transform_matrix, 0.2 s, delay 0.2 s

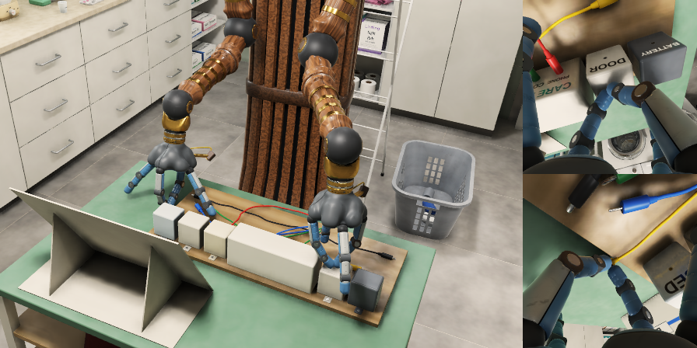R 540 -217 883, 31 0 -95, 94 -15 31, 0, tips 0 -10 177, 139 0 164, 0 10 176, -135 0 166. L 705 277 955, 20 8 -98, -36 93 0, 0, tips 0 7 179, 116 0 177, 0 -7 178, -115 0 177. Camera 1743 361 1854, -81 -21 -55, -28 96 5
right matrix: 0.143 0.939 0.313 0.540 0.989 -0.150 0.000 -0.217 0.047 0.310 -0.950 0.883; gripper: 0.000; thumb: 0.000 -0.010 0.177; index: 0.139 0.000 0.164; middle: 0.000 0.010 0.176; ring: -0.135 0.000 0.166
left matrix: -0.913 -0.355 0.201 0.705 -0.346 0.935 0.079 0.277 -0.216 0.003 -0.976 0.955; gripper: 0.000; thumb: 0.000 0.007 0.179; index: 0.116 0.000 0.177; middle: 0.000 -0.007 0.178; ring: -0.115 0.000 0.177

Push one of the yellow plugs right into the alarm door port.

right matrix: 0.143 0.939 0.313 0.541 0.989 -0.151 0.000 -0.218 0.047 0.309 -0.950 0.882; thumb: 0.000 -0.008 0.177; index: 0.137 0.000 0.166; middle: 0.000 0.006 0.175; ring: -0.136 0.000 0.166
left matrix: -0.913 -0.355 0.199 0.707 -0.346 0.935 0.079 0.277 -0.215 0.004 -0.977 0.954; thumb: 0.000 0.000 0.175; middle: 0.000 0.002 0.173
